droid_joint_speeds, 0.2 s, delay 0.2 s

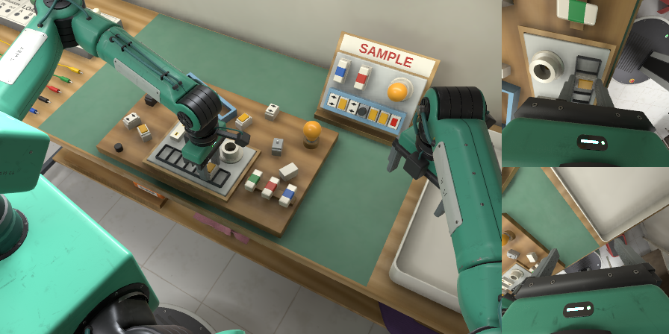R joints 112 56 -104 95 -78 92 -126, 604 -361 218, 0 1 -100, -28 -96 -1, 110. L joints 95 28 -102 117 89 -80 9, 465 58 69, 0 1 -100, -98 -18 0, 39. Torso joints 563. Camera 68 -448 942, 43 40 -81, 64 -77 -4

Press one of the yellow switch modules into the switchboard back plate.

[0.00, 0.00, 0.00, 0.00, 0.00, 0.00, 0.00, 0.00, 0.00, 0.01, 0.00, 0.01, 0.00, -0.01, 0.01, 0.51, 0.001]
